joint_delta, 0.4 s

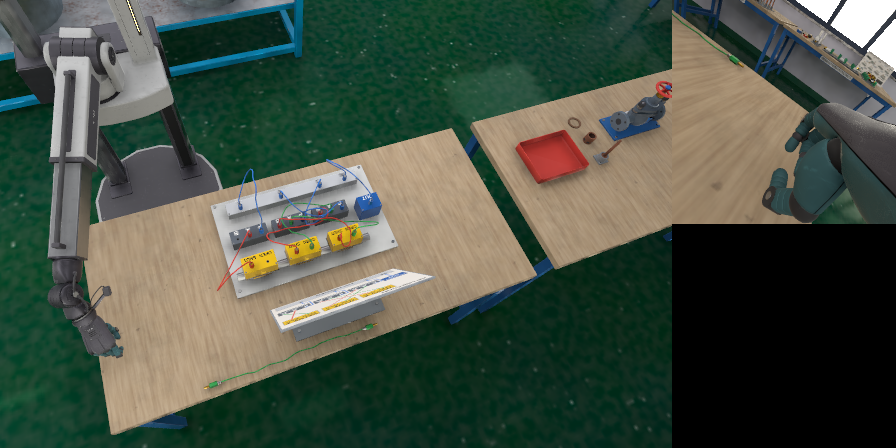R joints 17 76 251 -144 42 138, 857 -137 846, 10 17 -98, 98 13 13, 9, tips 18 28 104, 17 67 106, 6 36 86, -8 31 78, -18 32 71. Torso joints 705. Base. Camera 1285 266 2276, -37 23 -90, 36 93 9

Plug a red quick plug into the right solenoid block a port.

R499500501499499501499t501500500i500500500m500500500r500500500l501500500 B521527500
